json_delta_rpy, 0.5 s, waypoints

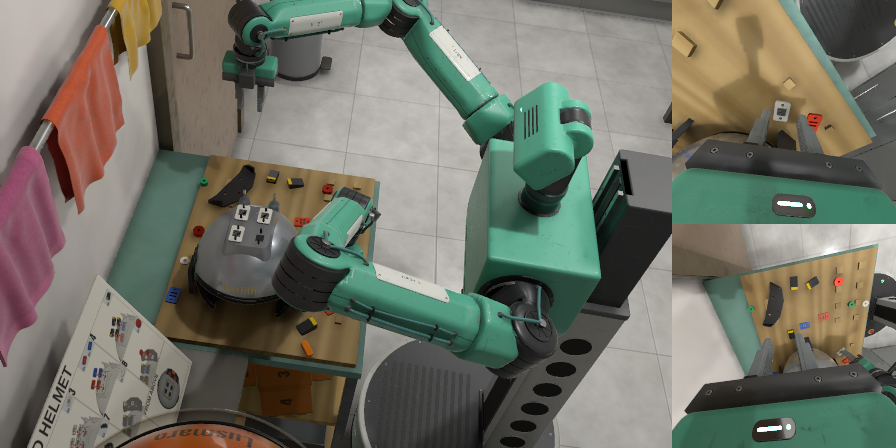R 664 -243 308, -1 0 -100, -100 -4 1, 33. L 421 -4 63, 10 9 -99, -65 76 1, 39. Base. Camera 388 966 1350, 3 -66 -75, -98 -15 10

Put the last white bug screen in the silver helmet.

{"right": {"position": {"x": 0.2, "y": 2.4, "z": 0.4}, "rotation": {"roll": -0.1, "pitch": 0.0, "yaw": 0.0}}, "left": {"position": {"x": 8.0, "y": 5.5, "z": -30.2}, "rotation": {"roll": 0.1, "pitch": -0.3, "yaw": 0.8}}, "base": {"forward": 0.0, "left": -0.1, "turn_left": 0.0}}
